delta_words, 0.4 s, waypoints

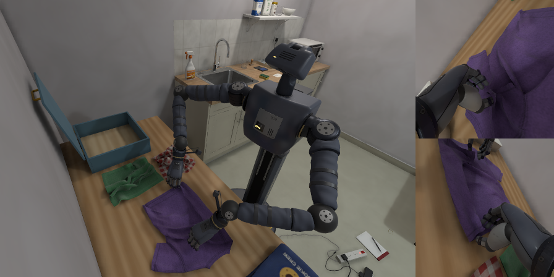R -83 858 681, 0 100 0, -13 0 -99, 29, tips 15 24 124, 22 69 126, 4 67 125, -13 67 122, -28 68 109. L 39 852 390, 0 100 0, 95 0 31, 29, tips 16 -25 124, 21 -69 125, 4 -68 125, -12 -66 122, -28 -68 110. Base. Camera 1690, 5 62 78, 100 -9 0

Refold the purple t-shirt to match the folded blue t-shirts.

R left 7 up 1 near 6 close 1t500501500i499499500m500501500r500502500l501503499 L left 7 up 2 near 6 close 1t499500500i500500500m500499500r500497499l501497499 B500500500
